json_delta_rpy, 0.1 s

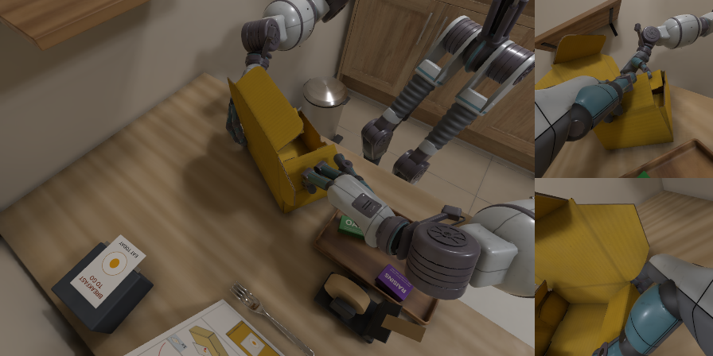R 651 -85 837, -6 82 -56, 98 -7 -21, 108, tips 36 -7 152, 29 121 155, 6 123 154. L 637 183 843, 0 -46 -89, -27 85 -45, 0, tips 83 -118 99, 33 -101 130, 7 -104 137. Base. Camera 901 369 1381, -28 -48 -84, -86 50 0

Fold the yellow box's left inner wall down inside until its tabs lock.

{"right": {"grip": 0.78}, "left": {"position": {"x": -1.0, "y": -8.3, "z": -0.9}}}
